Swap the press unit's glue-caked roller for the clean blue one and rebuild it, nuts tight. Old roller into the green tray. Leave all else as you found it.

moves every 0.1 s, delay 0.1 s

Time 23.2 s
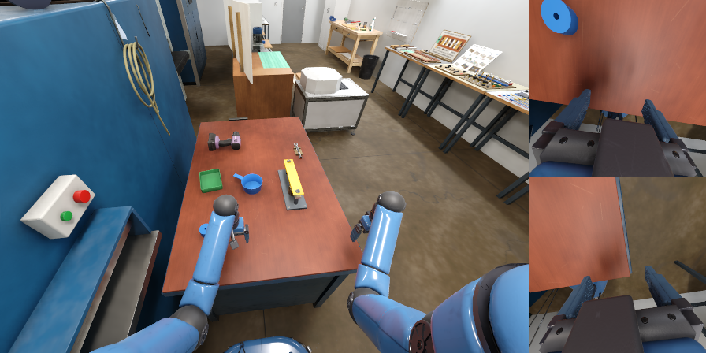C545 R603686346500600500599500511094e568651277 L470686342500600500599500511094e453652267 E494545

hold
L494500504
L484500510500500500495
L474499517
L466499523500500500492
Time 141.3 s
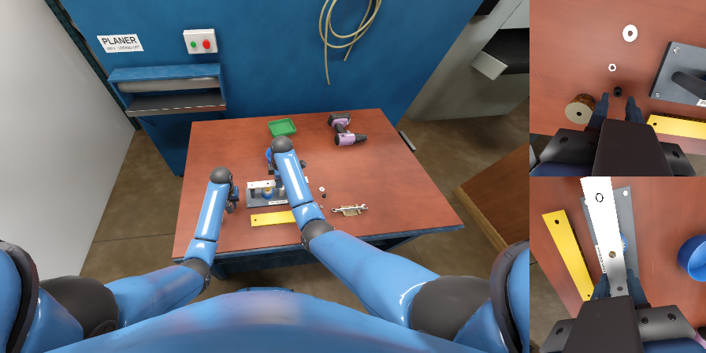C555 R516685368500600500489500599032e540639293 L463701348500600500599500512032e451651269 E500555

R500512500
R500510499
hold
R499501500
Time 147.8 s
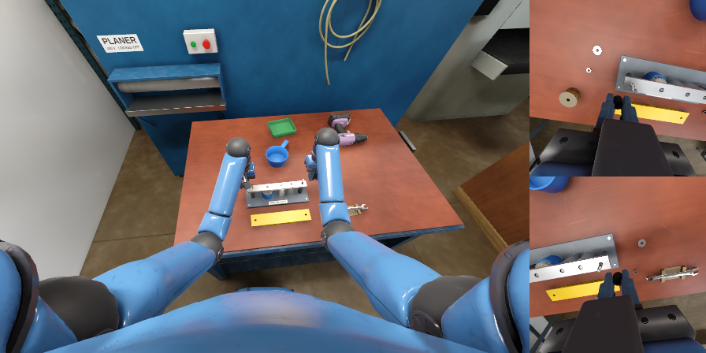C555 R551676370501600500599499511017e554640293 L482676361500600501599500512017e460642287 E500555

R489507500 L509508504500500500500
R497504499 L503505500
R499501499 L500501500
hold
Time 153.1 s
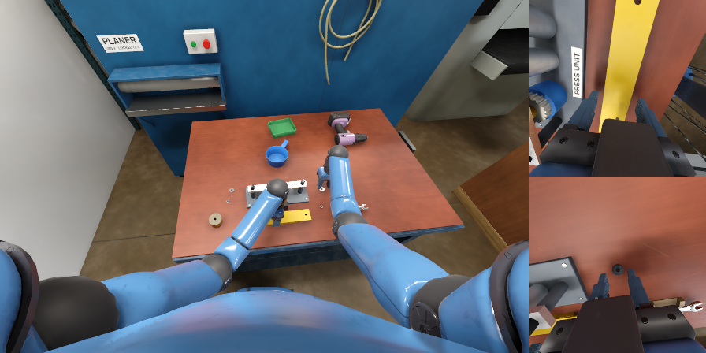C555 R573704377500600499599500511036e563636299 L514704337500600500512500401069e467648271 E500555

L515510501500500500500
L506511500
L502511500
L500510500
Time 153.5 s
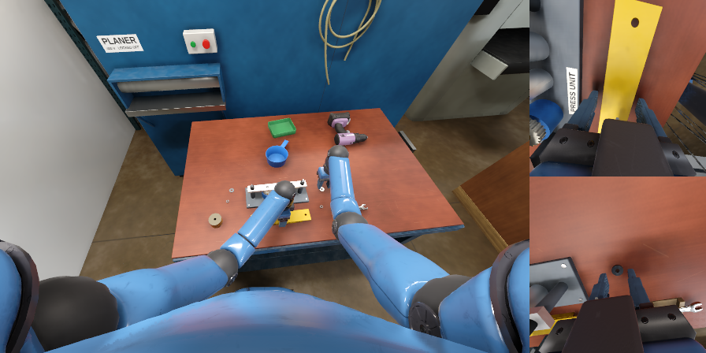C555 R573705377500600499599500511036e562636298 L519709338500600500512500401069e470646274 E500555

hold
L500501500
L500500500500500500460
L500500499500500500460
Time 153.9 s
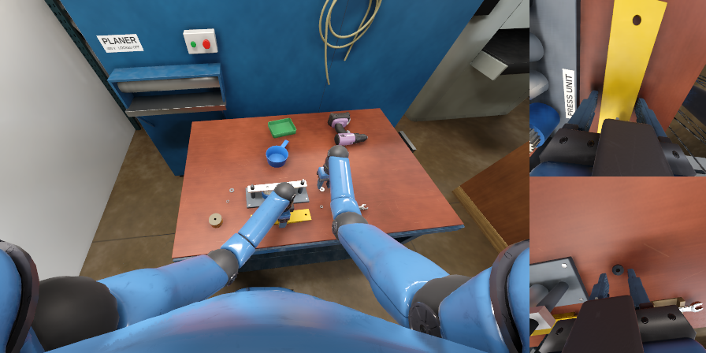C555 R573705377500600499599500511036e562636298 L519711338500600500512500401069e471646274 E500555

L500500499500500500460
hold
L500499500500500500460
L500499500500500500490
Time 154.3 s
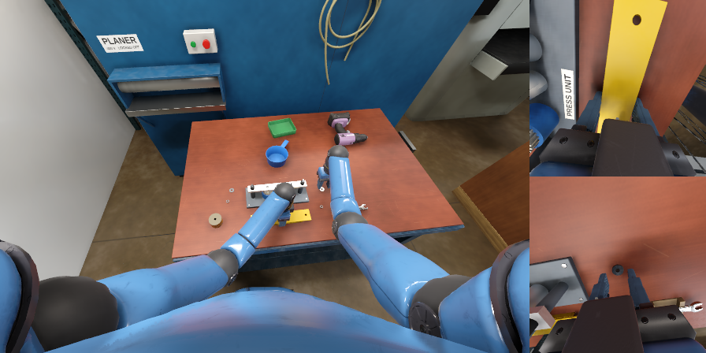C555 R573705377500600499599500511036e562636298 L519711338500600500512500401054e471646274 E500555

L500499500500500500490
L500499500500500500490
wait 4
R500486499 L500485500
R500470500 L500470500
R500457500 L500458500
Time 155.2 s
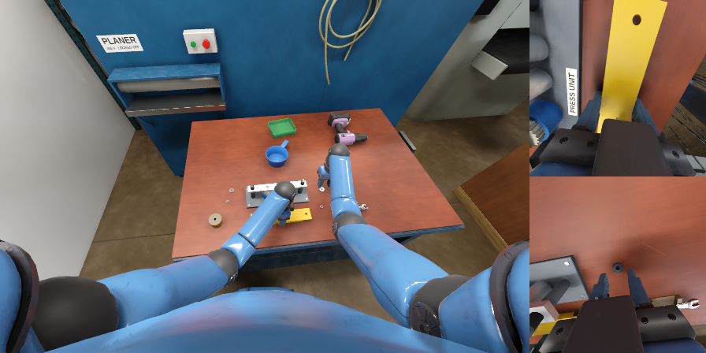C555 R573700377500600500599500511036e562636298 L519707338500600500512500401054e471646274 E500555

R501452499 L500451500
R508457498500500500500 L500448504
R516468498 L499452510
R522483498 L497465526
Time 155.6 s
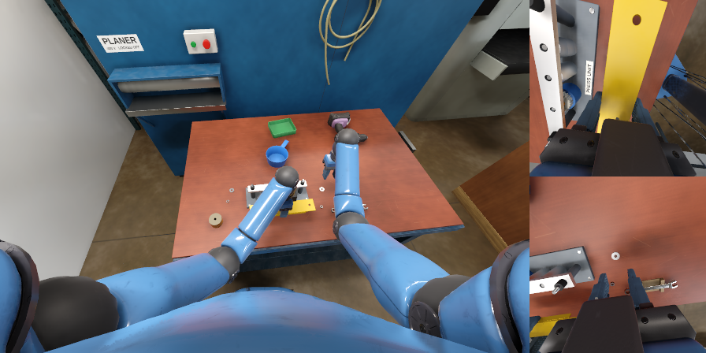C555 R576681377500600500599500512036e563636299 L519686339500600500512500401054e472645276 E500555

R523495498 L496478541
R515500498 L495487549
L494492550
R500500500 L494495541
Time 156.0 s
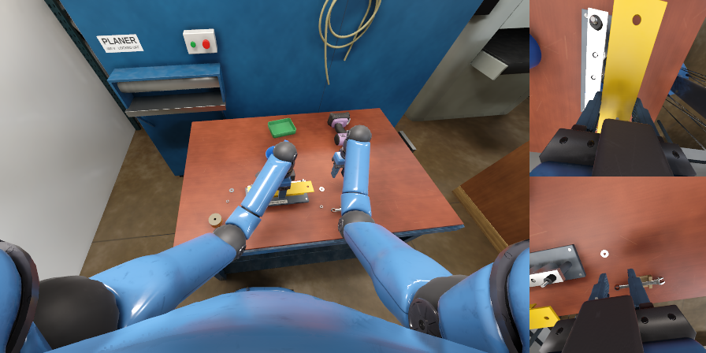C555 R583679376500600500599500511036e566635299 L517677357500600499512499401054e476637289 E500555

L495498529
L498504515
L500509504
L500507499
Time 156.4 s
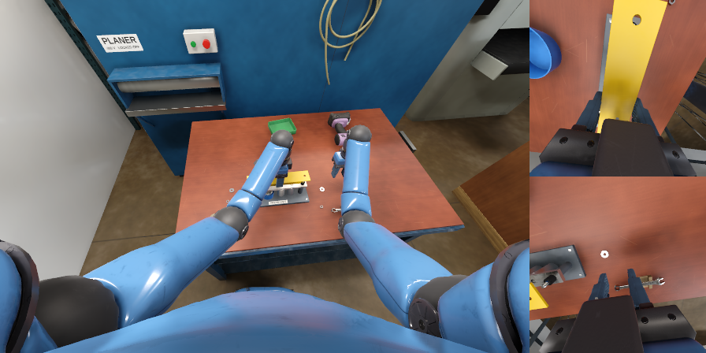C555 R583679376500600500599500511036e567635299 L516678368500600499512499401054e478629299 E500555

L500502499
hold
hold
L500504500
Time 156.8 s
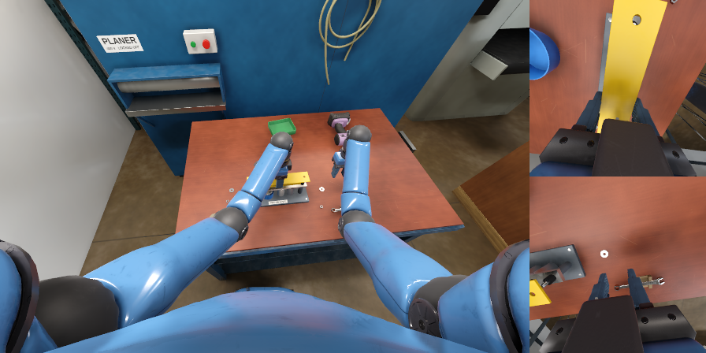C555 R583679376500600500599500511036e567635299 L516680368500600500512500401054e477629299 E500555

L500510499
L500513499
L500513499
L500512500
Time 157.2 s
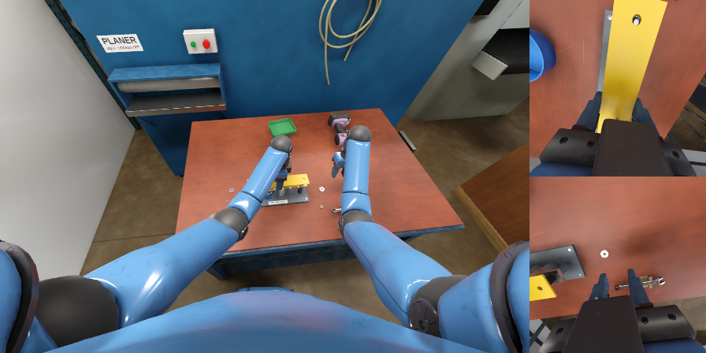C555 R583679376500600500599500511036e567635299 L516684368500600500512500401054e477630298 E500555

L500510499
L500505499
L500503499
R500500500
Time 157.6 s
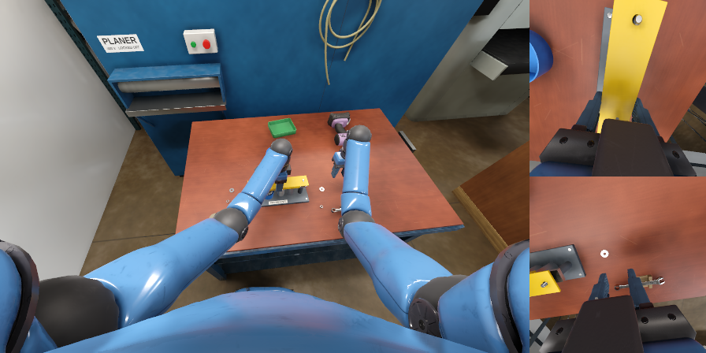C555 R583679376500600500599500511036e567635299 L516687369500600500512500401054e477630299 E500555

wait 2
L501502499
L501501500
hold
L500501501
hold
L499501500500501500500
L499501499
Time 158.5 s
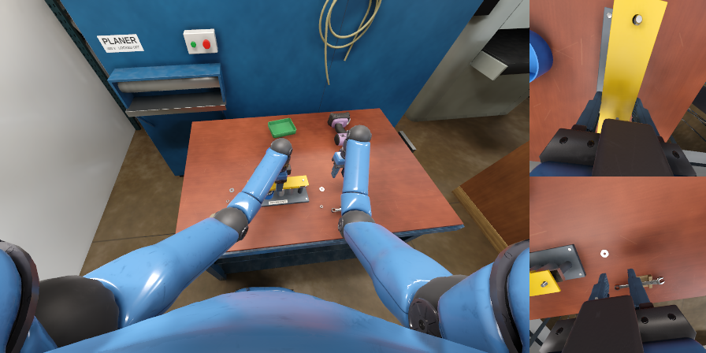C555 R583679376500600500599500511036e567635299 L516687369500600500512500401054e477629299 E500555

L499501498
L500501498500500500500
L501501498500499500500
L502498500
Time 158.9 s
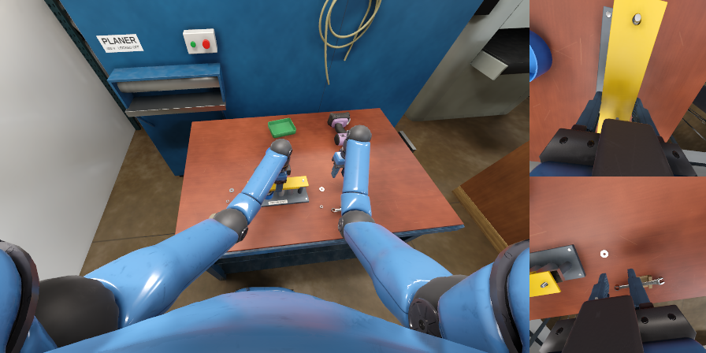C555 R583679376500600500599500511036e567635299 L516688368500600500511500401054e477630298 E500555

hold
L501498501500501500500
L501498502
L500499501
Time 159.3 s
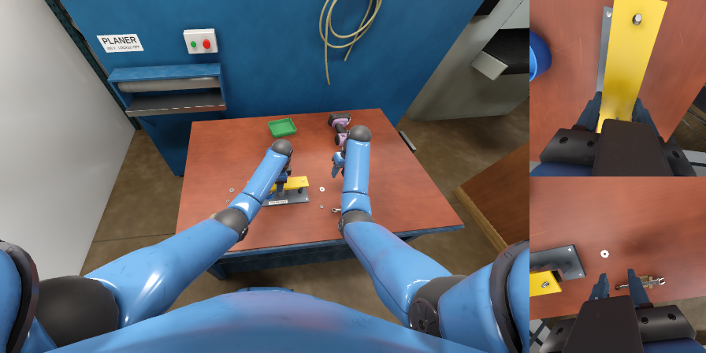C555 R583679376500600500599500511036e567635299 L516688368500600499511499401054e478630298 E500555

L500499500
L500500500501500500500
L500501500
hold
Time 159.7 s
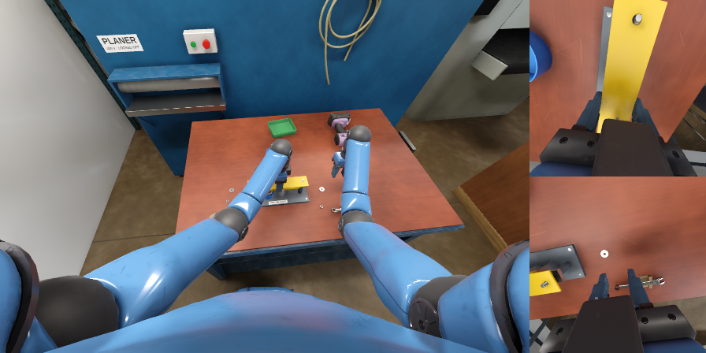C555 R583679376500600500599500511036e567635299 L516688368500600500511500401054e477630298 E500555

hold
hold
L500500499500500500511
hold
hold
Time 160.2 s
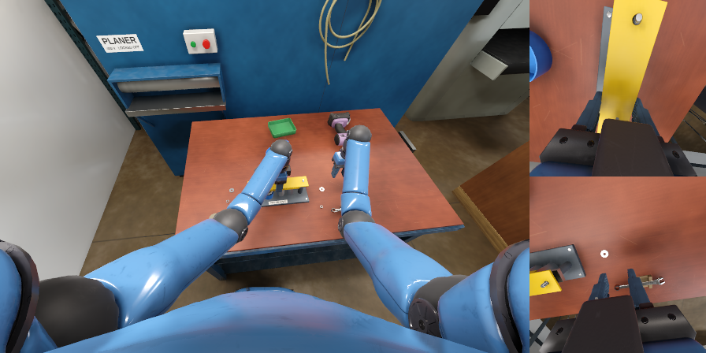C555 R583679376500600500599500511036e567635299 L516688368500600500511500401054e477630298 E500555

L500500500
R494499500 L500493500
R484500502 L500479500
R478505502 L494475500500495500497
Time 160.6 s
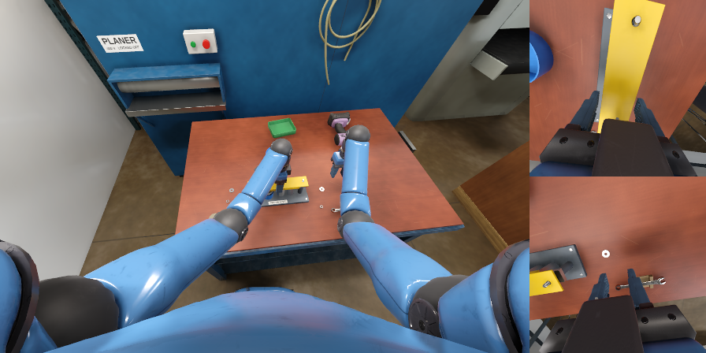C555 R581679376500600500599500511036e566635299 L516686368500600500511500401065e477630298 E500555

R478512502 L483481502500487500500
R484523501 L469490503499477500500
R492534501 L457496505499466500494
R498539500 L451500506500460500488
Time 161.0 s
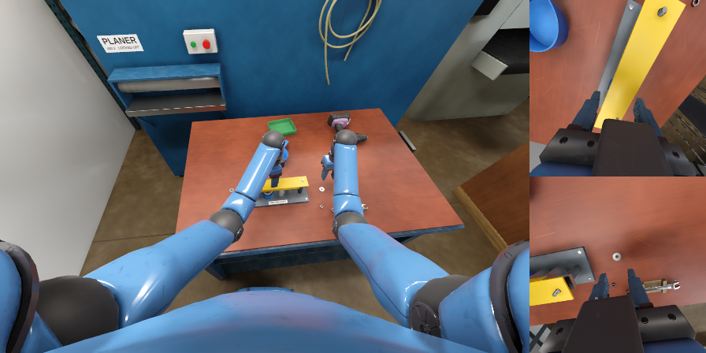C555 R573687377500600499599500511036e563636299 L506678369500600500537500407056e474632298 E500555

R500538500 L449500507500458500500
R501532500 L448500506500458500494
R500523500 L447500506500458501500
R500513499 L448501507500458501494
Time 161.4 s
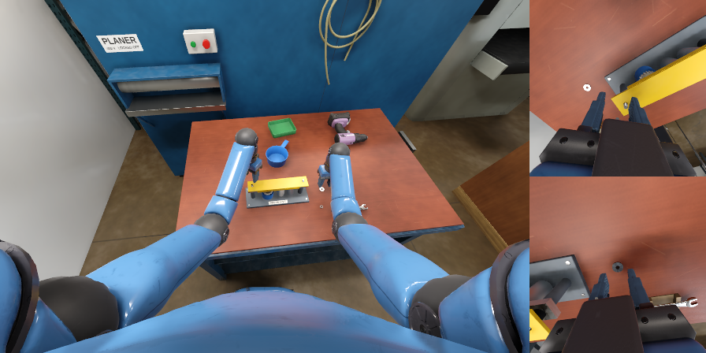C555 R573702377500600499599500511036e562636298 L483679372500600500586500449044e463636297 E500555

L448502506500459500500
L456511505500465500500
L470528504500476500500
R500500500 L484541502500487500500
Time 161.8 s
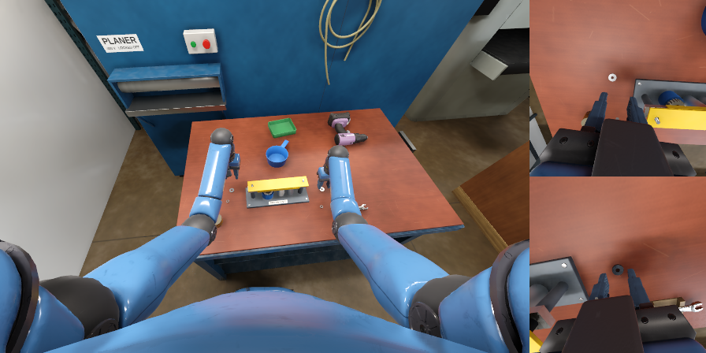C555 R573704377500600500599500511036e563636298 L462683375500600500600500503038e454637297 E500555

L495546500500495501500
L500541500
L501531500
L501519500
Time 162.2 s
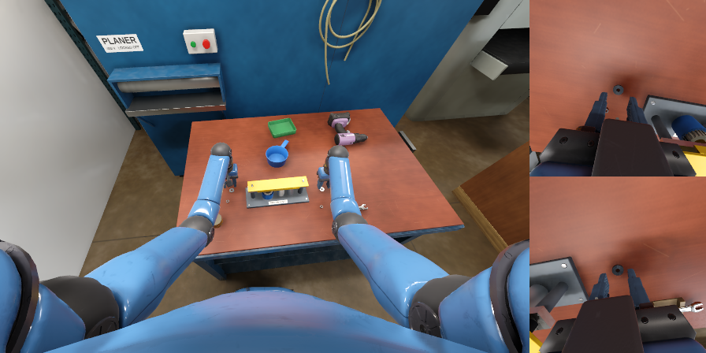C555 R573705377500600500599500511036e562636298 L459701375500600499599500512038e452638296 E500555

hold
hold
hold
L500500499
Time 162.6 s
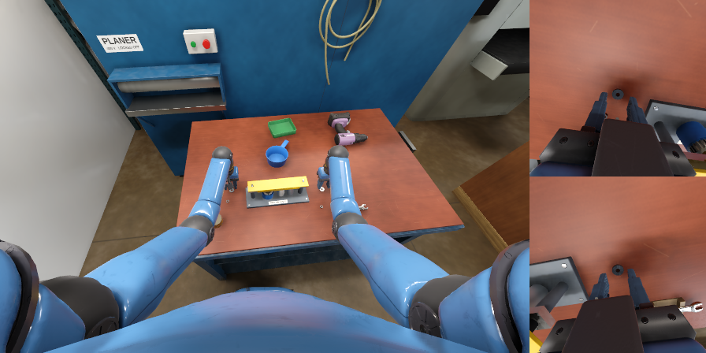C555 R573705377500600500599500511036e563636298 L460704375500600500599500511038e452638296 E500555

hold
R500501500 L500501500
R500506500 L500505499
R500511500 L501511499
R500514500 L501515499
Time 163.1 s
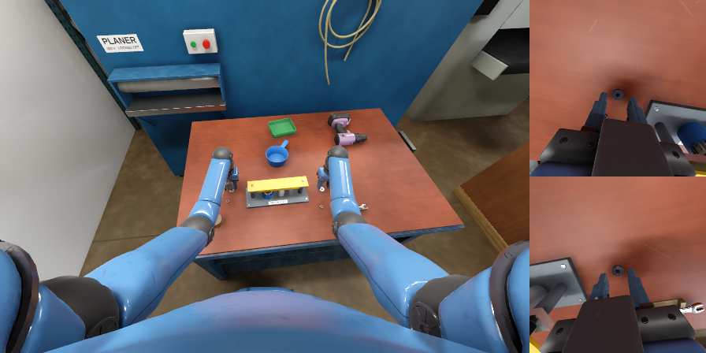C555 R573706377500600500599500511036e562636298 L460706375500600500599500511038e452638296 E500555

R500515500 L500515500
R500509500 L500509500
hold
R500500499
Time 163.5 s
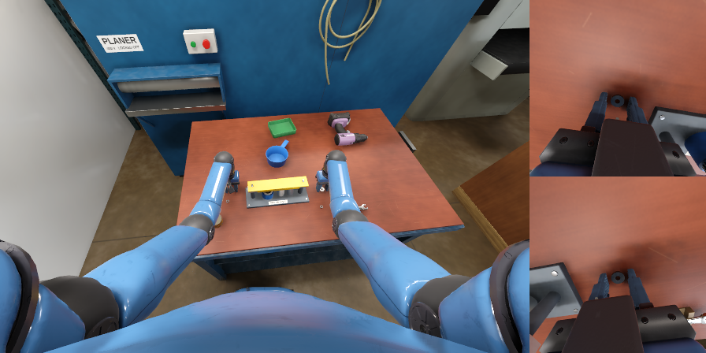C555 R573712377500600500599500511036e563635300 L460711375500600500599500511038e452637297 E500555

R500500498500500500464 L500500499500500500462
R500500499
hold
hold
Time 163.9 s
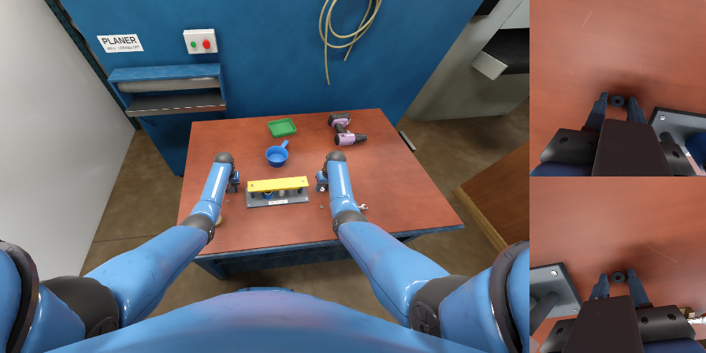C555 R573712377500600500599500511029e563635300 L460712375500600500599500511031e453637297 E500555

hold
hold
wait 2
R500486500 L500487500
R500472500 L500472500
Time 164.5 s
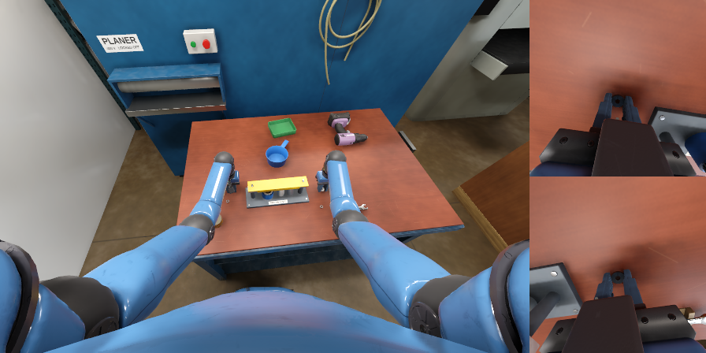C555 R573712377500600500599500511023e563635300 L460712375500600500599500511023e453637297 E500555

R500461500 L500460500
R500453499 L500453499
R499450499 L500450499
R496452499 L503452498
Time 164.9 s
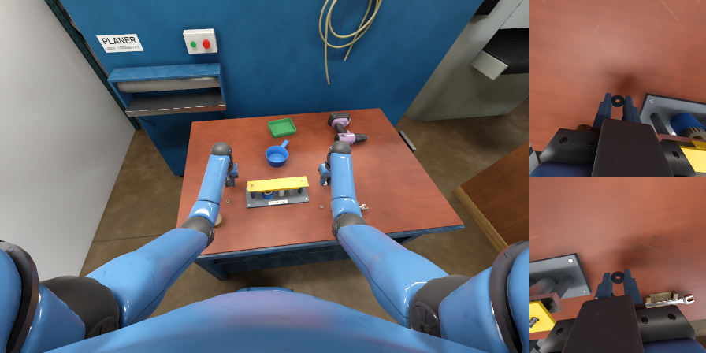C555 R573695377500600500599500511023e562637297 L460695375500600500599500511023e452638295 E500555

R484461497 L515462495
R471473495 L529474490
R460486493 L539486485
R453495491 L544495483
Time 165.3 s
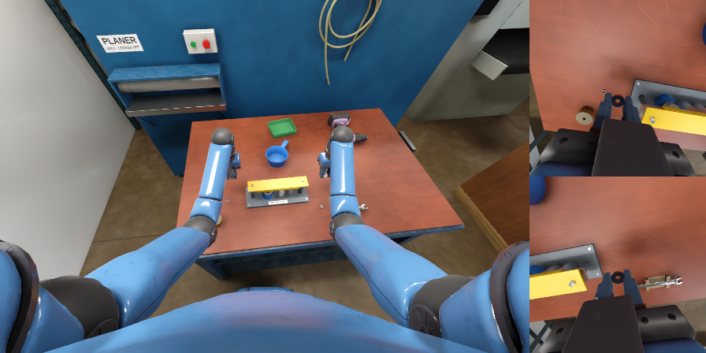C555 R566678375500600500599500511023e560637297 L466678373500600500599500511023e455638295 E500555

R455499491 L542499483
R462500492 L536501486500499499500
R476505495 L523505492
R489509498 L510508497
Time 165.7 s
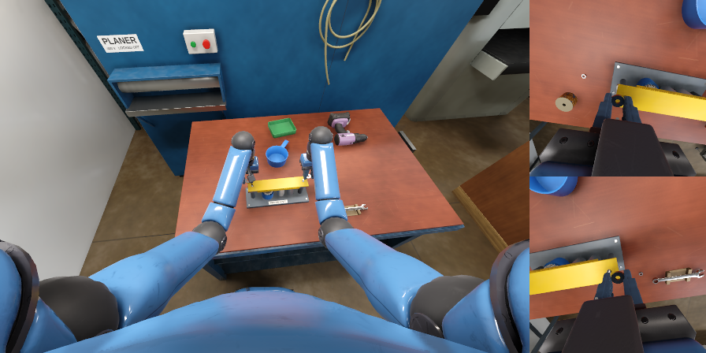C555 R547677372500600500599500511023e552639295 L484677366500600500599500512023e462639292 E500555

L503506499
hold
R500500500
hold
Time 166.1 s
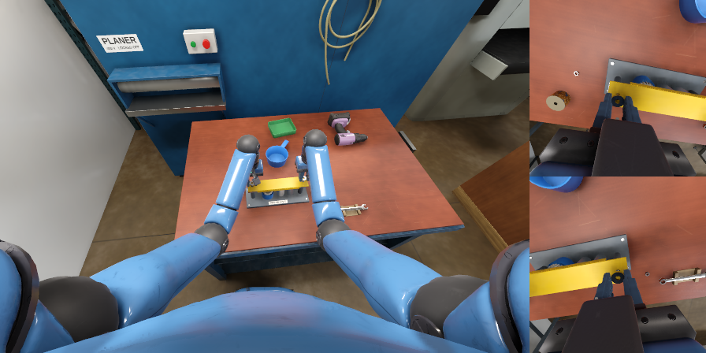C555 R544680371500600500599500511023e551639294 L487680365500600500599500512023e463640291 E500555

hold
hold
R500504500 L500505499
R500509499 L500510499
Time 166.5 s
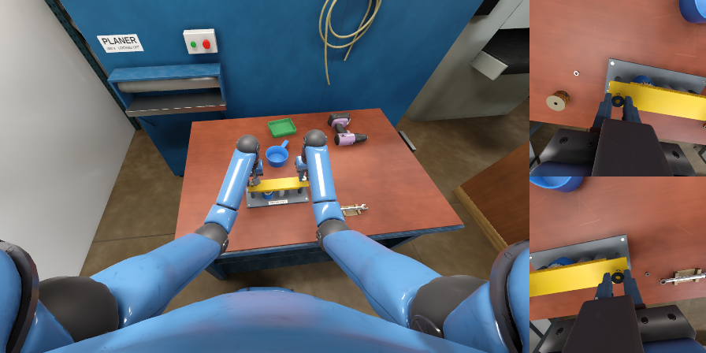C555 R544680371500600500599500511023e551639294 L487680365500600500599500512023e463640291 E500555

R500511499 L500511499
R500510499 L500509499
R500506500 L500505500
hold
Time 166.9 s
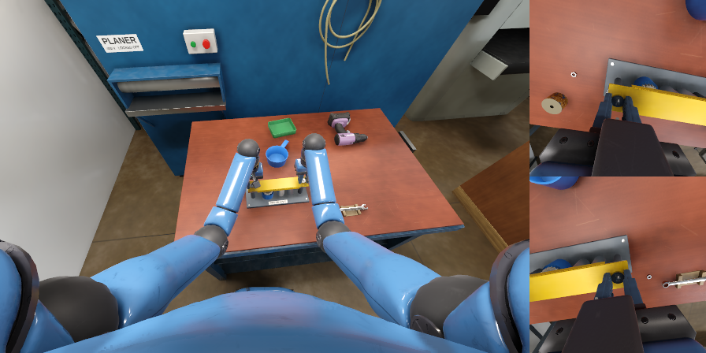C555 R544684371500600500599500511023e551640293 L487684364500600500599500512023e463640290 E500555

L500500500
hold
R500500499500500500511 L500500500500500500511
hold
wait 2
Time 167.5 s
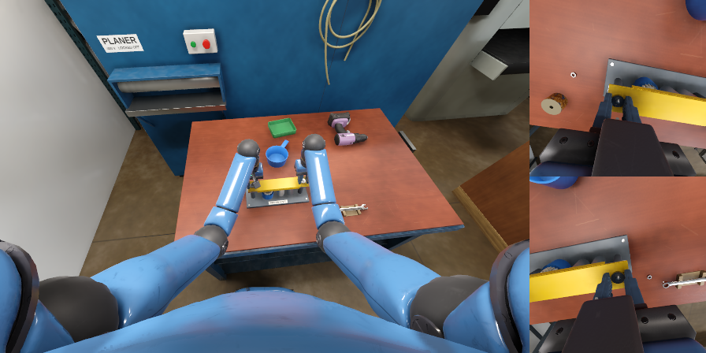C555 R544685371500600500599500511032e551640293 L487684365500600500599500512023e463640290 E500555

hold
hold
R501498500 L500498500
R501489499500499500500 L499489499
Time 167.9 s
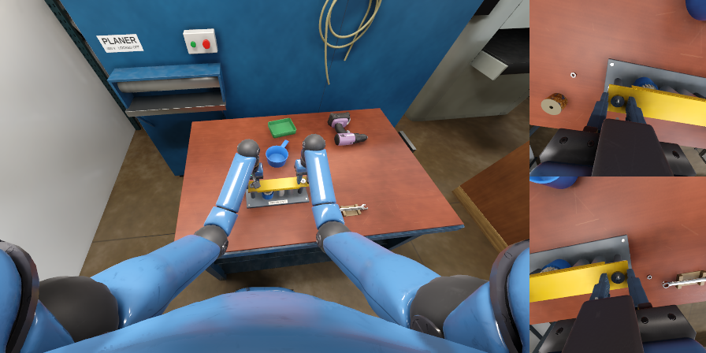C555 R544685371500600500599500511034e551640293 L487684365500600500599500512034e463640290 E500555

R503481497500497500497 L496481499500497500500
R512485491500489500500 L485485498500489500500
R521493483500480500500 L472493496500480500494
R529498477501472500497 L462498493500472500500
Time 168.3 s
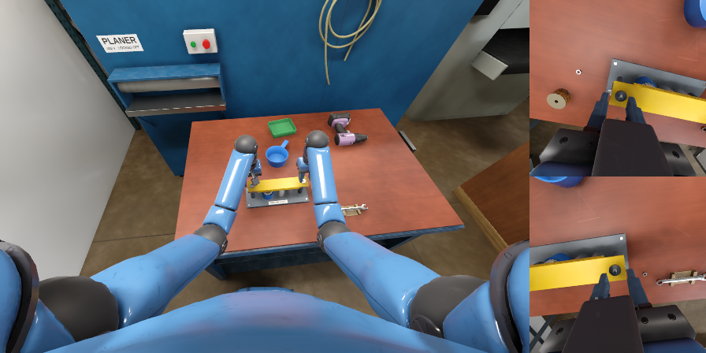C555 R547679369500600500598500520031e552641292 L484679364500600500598500520034e461640290 E500555

R535500473503467499494 L456500492500468500491
R536503472502467499500 L454503492500467500500
R532509474501469499500 L458509493500469500500
R523524481499478499500 L470523495499478501500
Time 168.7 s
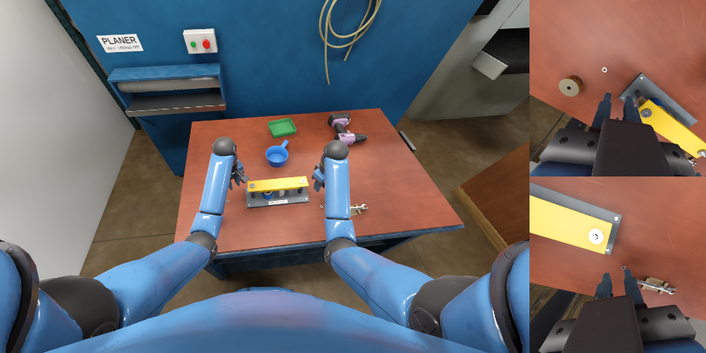C555 R561679358500600503579498562025e557647281 L465679361501600500579499562025e454644286 E500555

R513537489496488499500 L483537498499488501500
R506543496497494500500 L493543500500495500500
R502542499 L498542500
R500532500 L500533500
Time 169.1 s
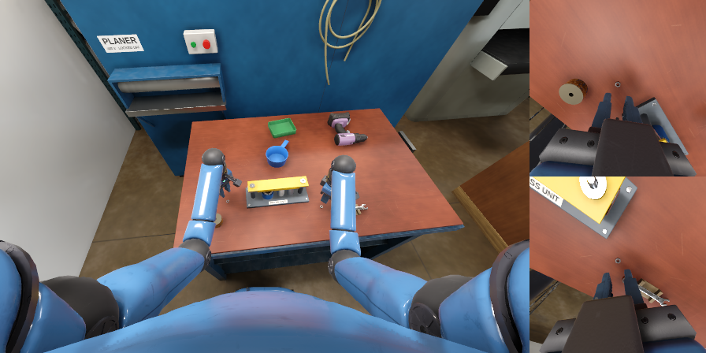C555 R568693352500600500562500578025e559649275 L456693360500600499562500578025e450646281 E500555

R499520500 L500521499
R499510499 L500510499
hold
hold
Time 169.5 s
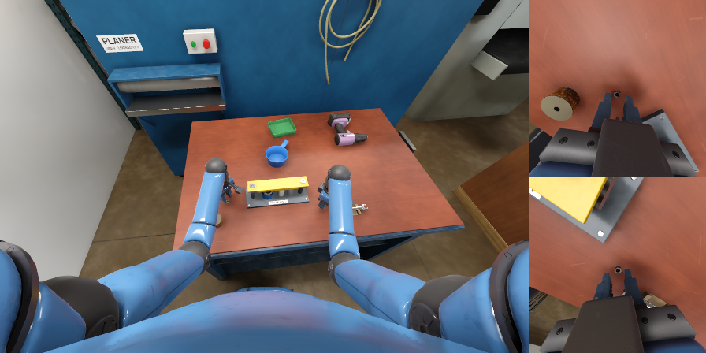C555 R568704352500600500562500578025e559650273 L456704360500600500562500578025e450647280 E500555

hold
R500503500 L501503499500498500500
R500507500500499500500 L501506498500496500500
R500511500 L501510499500497500500
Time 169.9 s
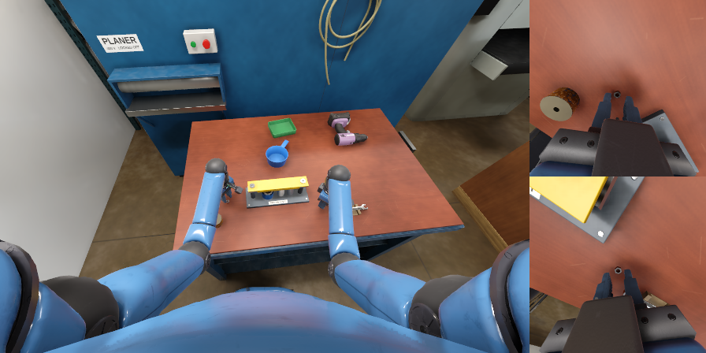C555 R568704352500600500562500578025e559650273 L456704360500600500561500579025e450647280 E500555

R500513500 L500513500
R500513500 L500513500500499500500
R500510500 L500511500
R500505500 L500506500
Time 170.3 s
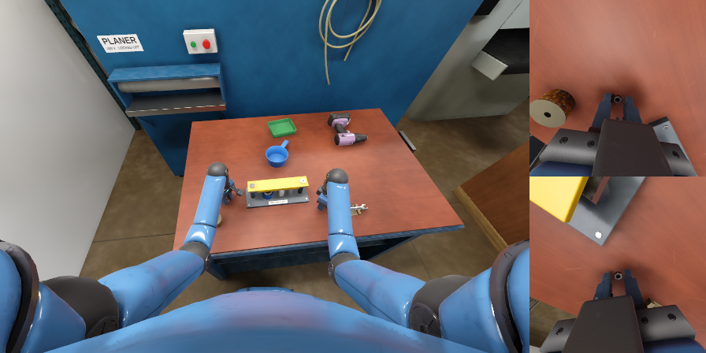C555 R568710352500600500561500579025e559650273 L456710359500600500559500581025e450647280 E500555

hold
hold
R500500499500500500475 L500499499500500500475
hold
hold
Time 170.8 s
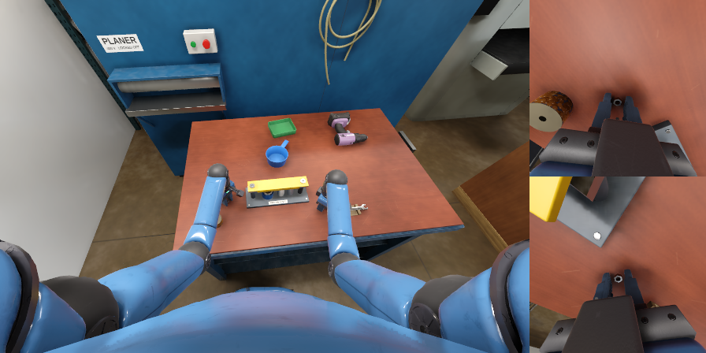C555 R568711352500600500561500579025e559650273 L456711359500600500559500581025e450647280 E500555

hold
R500499500
hold
hold
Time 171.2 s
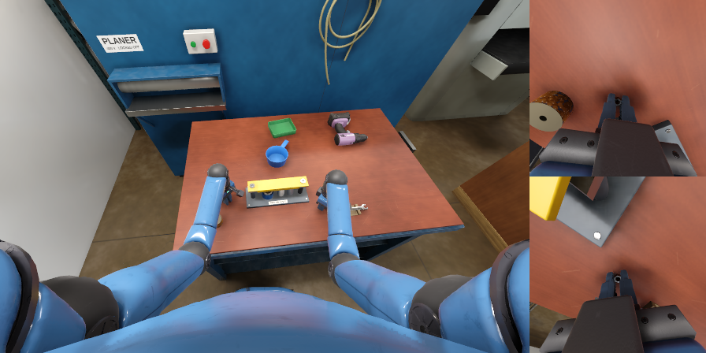C555 R568711352500600500561500579012e559650273 L456711359500600500559500581012e450647280 E500555

hold
R500487500 L500487500
R500472500 L500473500
R500461500 L500461500
R500454500 L500453499
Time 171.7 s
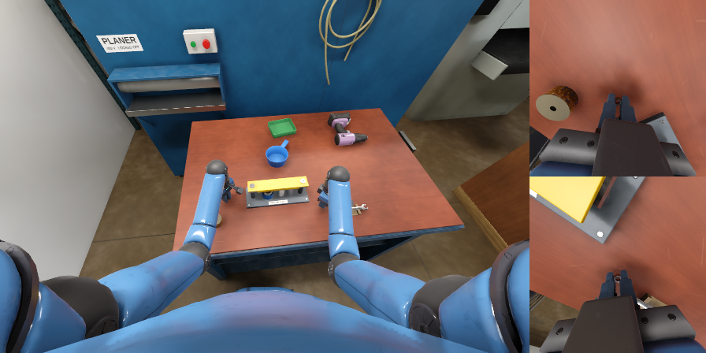C555 R568703352500600500561500579012e559650273 L456703359500600500559500581012e450647279 E500555

R500450500500499500500 L501450500
R499452502501496499500 L503452501500497500500
R493461508504485499500 L512461503502486500500
R486473513505471499500 L522473505503474500500
